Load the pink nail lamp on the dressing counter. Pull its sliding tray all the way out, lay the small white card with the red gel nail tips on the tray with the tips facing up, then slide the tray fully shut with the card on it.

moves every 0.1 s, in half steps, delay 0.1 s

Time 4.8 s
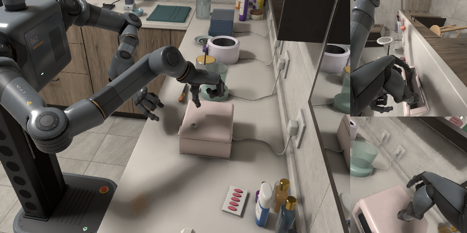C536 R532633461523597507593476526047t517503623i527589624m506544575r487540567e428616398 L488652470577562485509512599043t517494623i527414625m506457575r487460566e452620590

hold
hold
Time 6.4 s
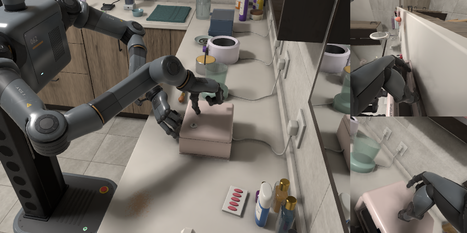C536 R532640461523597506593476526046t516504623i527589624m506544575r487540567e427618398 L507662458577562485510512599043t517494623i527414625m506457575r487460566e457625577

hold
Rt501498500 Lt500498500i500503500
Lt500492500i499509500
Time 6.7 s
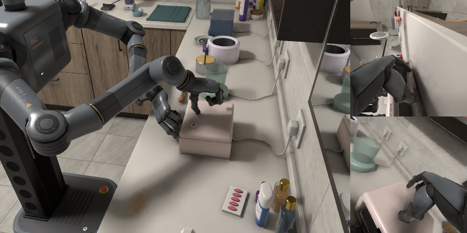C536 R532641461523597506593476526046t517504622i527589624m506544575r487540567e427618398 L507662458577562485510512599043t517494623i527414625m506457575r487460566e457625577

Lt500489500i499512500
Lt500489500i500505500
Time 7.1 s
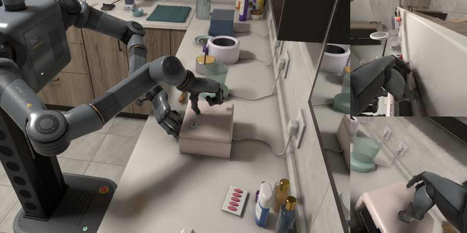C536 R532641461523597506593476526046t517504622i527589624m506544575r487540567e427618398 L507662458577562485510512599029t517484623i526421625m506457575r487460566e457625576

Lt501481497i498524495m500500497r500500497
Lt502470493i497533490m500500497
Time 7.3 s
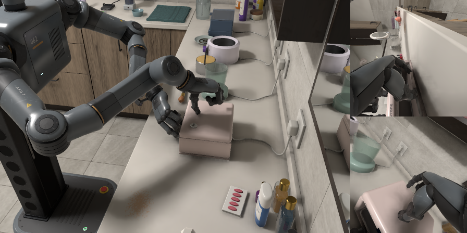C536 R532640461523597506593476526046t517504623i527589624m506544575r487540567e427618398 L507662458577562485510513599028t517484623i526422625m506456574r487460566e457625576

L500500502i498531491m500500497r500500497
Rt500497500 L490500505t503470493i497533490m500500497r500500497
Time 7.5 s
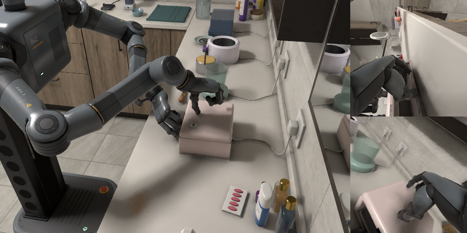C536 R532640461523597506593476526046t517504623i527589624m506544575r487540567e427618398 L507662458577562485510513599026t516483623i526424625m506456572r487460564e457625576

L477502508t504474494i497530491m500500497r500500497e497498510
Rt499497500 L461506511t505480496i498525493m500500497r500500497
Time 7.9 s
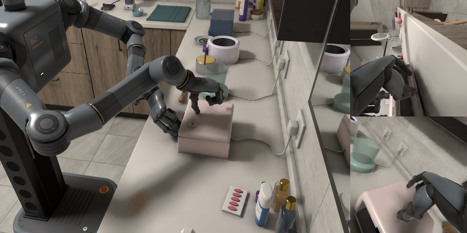C536 R532640461523597507594476526047t519503623i527589624m506544575r487540567e427618398 L501661459578561484510513599019t514478623i526429624m506456568r487460560e456626579

L437510515t503494499i499508499m500500497r500499498
Rt498497499 L437510515t503497500i500505499
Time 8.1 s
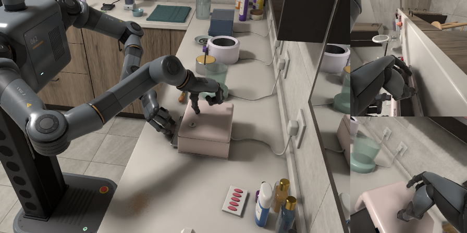C536 R532640461523597507593476526047t518503623i527589624m506544575r487540567e427618398 L495661461578561484510513599019t514478623i526429625m506456566r487460559e454627581

L439510513t503499500i500504499m500499499r500498499
R502512498t497497499 L445508510t503500500i500503499m500499501r500499501
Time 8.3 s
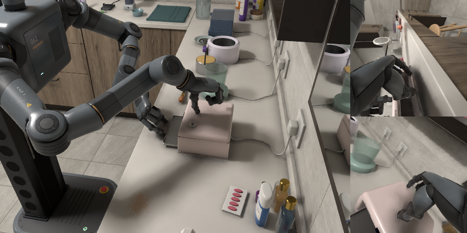C536 R532640461523597507594476526047t518503623i527589624m506544575r487540567e427618398 L488661462578561484510513599020t514478623i526428625m506456565r487459558e452629583

L451508510t503501500i500502500m500500503r500500502
L465506509t503501500m500500504r500501503e492504507
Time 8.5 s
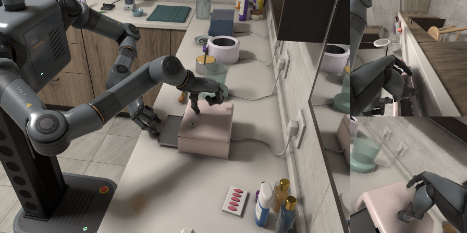C536 R532640461523597507594476526047t518503623i527589624m506544575r487540567e427618398 L484661463578561484510513599020t514479623i526429625m506456565r487458558e451630583

L476502504t501503500i501495500m500499507r500501506
Li500496500m500500506
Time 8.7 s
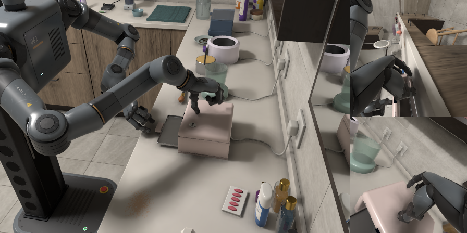C536 R532640461523597507594476526047t517502623i527589624m506544575r487540567e427618398 L479662464577561485509513599020t517480623i526430625m506456568r487459560e450631584

L496502498m500500505r500500506
Lm500501503r500500503
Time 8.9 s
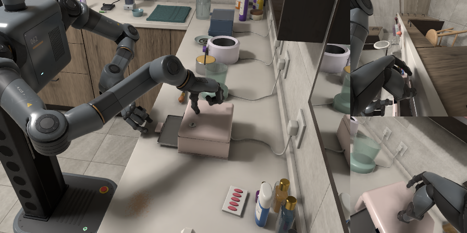C536 R532640461523597507594476526047t517502623i527589624m506544575r487540567e427618398 L478662464577561485510513599023t517481623i526427625m506455572r487459563e449631584

Rt497499500
hold
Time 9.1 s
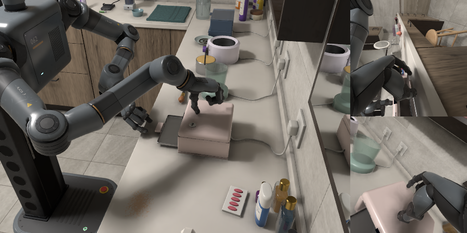C536 R532640461523597507594476526047t517503623i527589624m506544575r487540567e427618398 L478662464577562485510513599024t517482623i526427625m506456574r487459566e449631584

hold
hold
L504502498
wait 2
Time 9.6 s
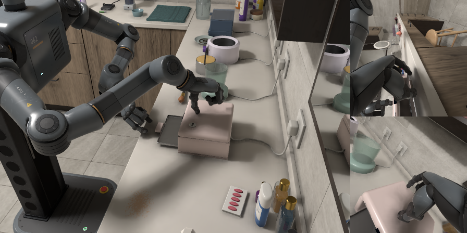C536 R532640461523597507594476526047t517503623i527589624m506544575r487540567e427619398 L478662464577562485510513599024t517482623i526427625m506456574r487459566e450631584

hold
L504502502t500506500i501494500
L506502502500502500500t500511500i501488500
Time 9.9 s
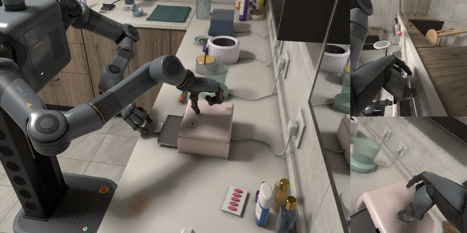C536 R532640461523597507594476526047t517503623i527589624m506544575r487540567e427618398 L478662464577562485510513599024t517482623i526427625m506456574r487459566e450631584

L508502503
Rt497499501 L512500503500502500500
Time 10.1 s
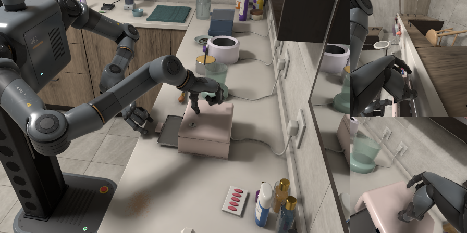C536 R532640461523597507594476526047t517503623i527589624m506544575r487540567e427618398 L479662464577561484510513599037t517490623i527417625m506456574r487459566e449630585

L516502501500502500500
L520502500500504500500
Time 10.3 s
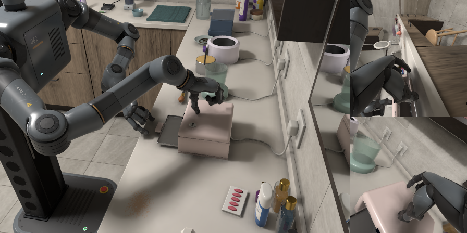C536 R532640462523597507594476526047t517503624i527589624m506544575r487540567e427618398 L480662465577561483511513599040t517492623i527415625m506456574r487459566e450630585

L524500498
Rt498499499 L528500496
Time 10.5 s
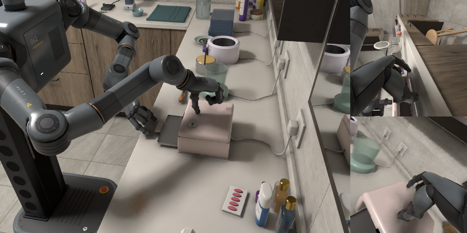C536 R532640462523597507594476526047t517503624i527589624m506544575r487540567e427618398 L482662465577561482512513598040t517493623i527415625m506456574r487459566e450629586

L528502494
L526502494
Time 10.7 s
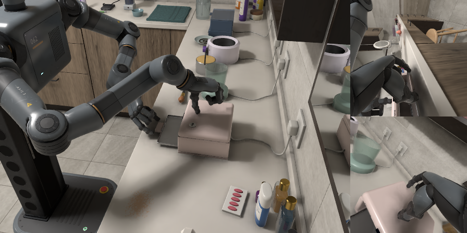C536 R532640462523597507594476526047t517503623i527589624m506544575r487540567e427618398 L486662464577561482513513598041t517493623i527415625m506456574r487459566e451628585

Rt498499499 L520502494
L514500497
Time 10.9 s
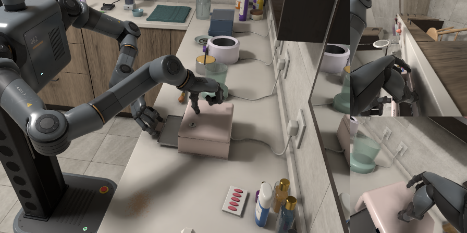C536 R532640461523597507594476526047t517503623i527589624m506544575r487540567e427618398 L488662464577561482513513598041t517493623i527415625m506456574r487459566e452628585

L508500497
hold
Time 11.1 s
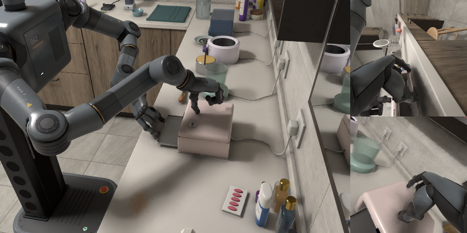C536 R532640461523597507594476526047t517503622i527589624m506544575r487540567e427618398 L489662464577561482512513598041t517493623i527415625m506456574r487459566e452627584

hold
hold
L500502496t500493500i499506500
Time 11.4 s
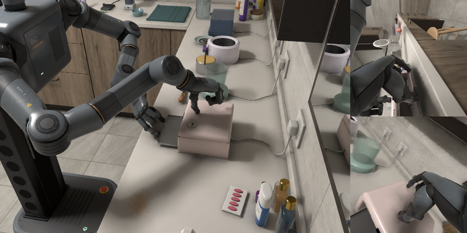C536 R532640461523597507594476526047t517503622i527589624m506544575r487540567e427619398 L488662463577561482513513598041t517493623i527415625m506456574r487459566e452627584

L499502492t500488500i499512500
Rt498500501 Lt500488500i499512500
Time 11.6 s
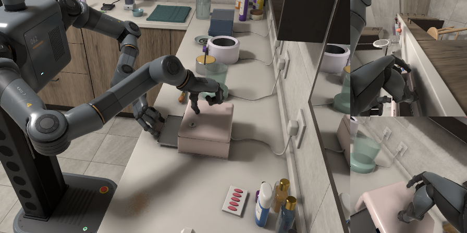C536 R532640461523597507594476526047t517503622i527589624m506544575r487540567e427619398 L488662463577561482513513598033t517487623i527420625m506456574r487459566e452628584

Lt500491500i499510500
Lt501495500i500506499
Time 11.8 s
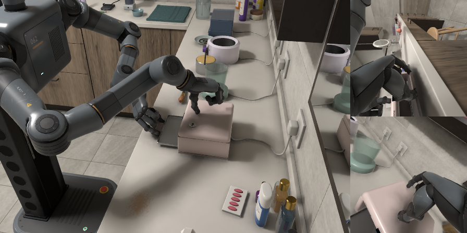C536 R532640461523597507594476526047t517503623i527589624m506544575r487540567e427618398 L488662463577561482513513598029t516486624i526424625m506456574r487459566e452628584

L502502498t502482497i499518496m500500497r500500497
Lt503469492i498529490
Lt503468492i498530490m500500497r500500497
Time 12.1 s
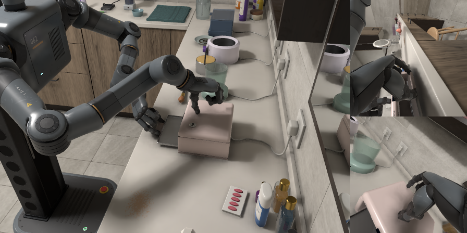C536 R532640461523597507594476526047t517503623i527589624m506544575r487540567e427618398 L488663463577561482512513598027t516485623i526425625m506456572r487459564e452628583

Lt504465491i497533489m500500497r500500497
Lm500500497r500500497
L500500500m500500497
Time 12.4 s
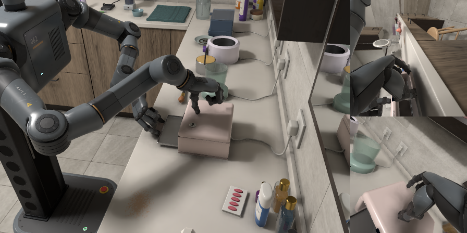C536 R532640461523597507594476526047t517503623i527589624m506544575r487540567e427618398 L488663463577561482512513598027t516484624i526426625m506456570r487459562e452628583

Rt498499499 L490502501m500500497r500500497
L478502504
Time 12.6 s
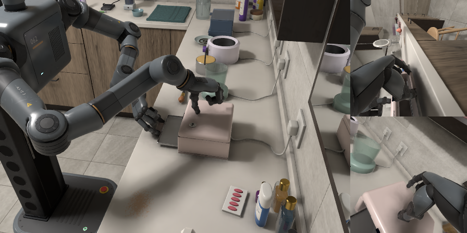C536 R532640461523597507594476526047t517503623i527589624m506544575r487540567e427618398 L488663463577561482512513598027t515484624i526425625m506456569r487459561e452628584

R500512496 L464500507t505465490m500500497r500499497
L460500507e495500508
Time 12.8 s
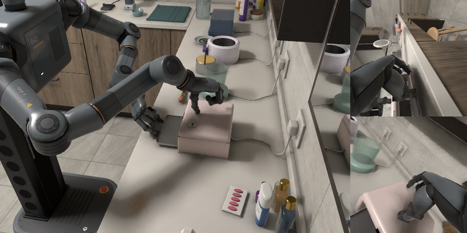C536 R532640461523597507594476526047t517502623i527589624m506544575r487540567e427618398 L485663463577561482512513598027t515484624i526425625m506456567r487459559e450629585

L464500507t505466491i497532489m500500497r500499498
Rt499500500 L472500504
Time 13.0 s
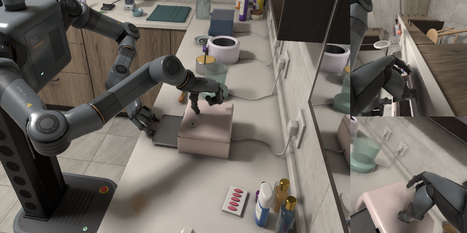C536 R532641461523597507594476526047t516503622i527589624m506544575r487540567e427618398 L482663464577561482512513598027t515484624i526425625m506456565r487458558e450629585

L484500501t505468491i497531489m500499498r500499499
L490500501
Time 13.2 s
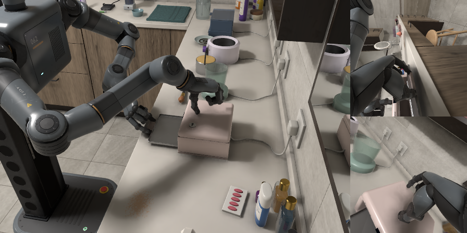C536 R532640461523597507594476526048t516502622i527589624m506544575r487540567e427618398 L480663465577561483512513598027t515484624i526425625m506456564r487458557e449630586

Lt506469492i498530490
Rt499501501
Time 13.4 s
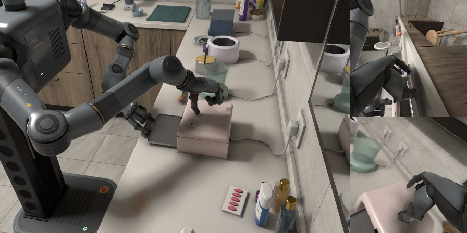C536 R532641461523597507594477526047t516502622i527589624m506544575r487540567e427618398 L480663465577561483512513598027t515484624i526425625m506455563r486457556e449630586

R502508498t500502498i500498496 L494500498i498529491
R502498498t501506493i500495493 Lt505470493
R502484496t501506494i500496494 L498500498
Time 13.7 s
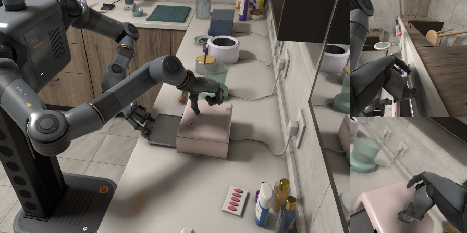C536 R532641461522597506594477526046t516503622i527587623m506544575r487540567e427618398 L479663465577561482512513598027t515484624i526425625m506455563r486457556e449630586

R503458488500504498500t501508499i500494500m500500499r500500499
R502444476500508502500t500515499i499487498m500500497r500500497 L502502502
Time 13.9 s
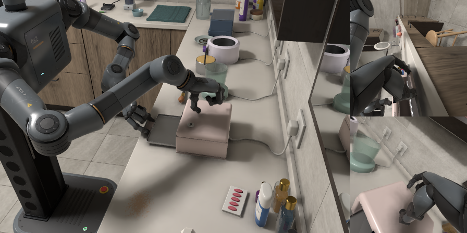C536 R532638460523597506594476526040t517508617i527584618m506544575r487540567e427617398 L479663465577561482512513598027t516484624i526425625m506455563r486457556e449630586

R506456445502518506500t500500499i500501499m500499500r500501500
R510478417503528508500m500500501r500500501
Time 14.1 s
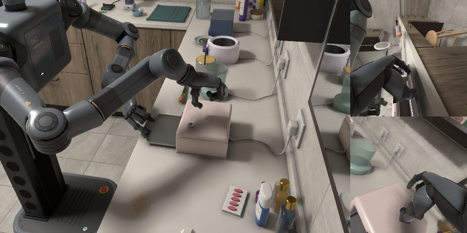C536 R533632457522597506595477522028t517516618i526577619m506544574r487540565e427614396 L479663465577561482512513598027t516484624i526425625m506455563r486457556e449629586

R511494403501534510500
R510498399501534510500t500496499 Lt506469492i498530490
